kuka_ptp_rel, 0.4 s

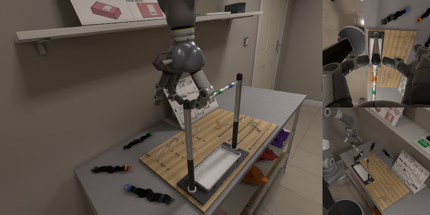R joints -26 17 -12 119 -8 51 17, 494 126 382, 0 0 -100, 94 -33 0, 29, tips 0 -28 157, 30 99 174, 0 24 159, -30 99 174. Torso joints 989. Base. Camera 314 541 588, 49 -76 -42, -86 -49 -12

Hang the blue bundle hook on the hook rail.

PTP_REL {A1 -0.28, A2 -2.92, A3 -0.27, A4 -1.64, A5 -2.65, A6 5.38, A7 -0.74}
GRIP(34.7)
SET_index({index_x 0.0, index_y 15.3, index_z -10.7})
SET_ring({ring_x 0.0, ring_y 15.1, ring_z -10.6})
